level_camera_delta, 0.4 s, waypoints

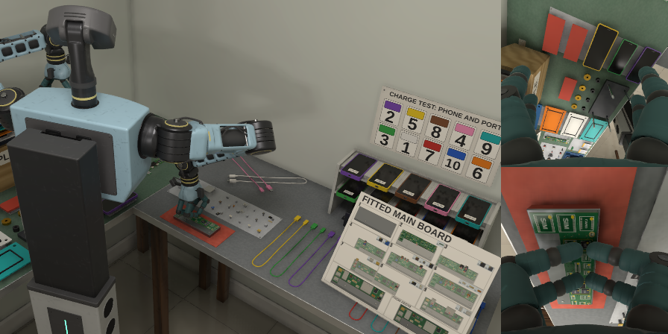R -115 1119 1425, 11 99 -8, 57 0 82, 2, tips 19 -9 109, 19 10 109, -19 8 109, -19 -9 109. L -596 805 1637, 0 100 0, 97 0 -25, 112, tips 19 66 131, 19 -66 131, -19 -66 131, -19 66 131. Base. Camera 1982, 4 53 84, 100 -7 0

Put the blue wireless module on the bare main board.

R502492502500500500504t500497500i500502500m500502500r500497500 L501500500 B500500500
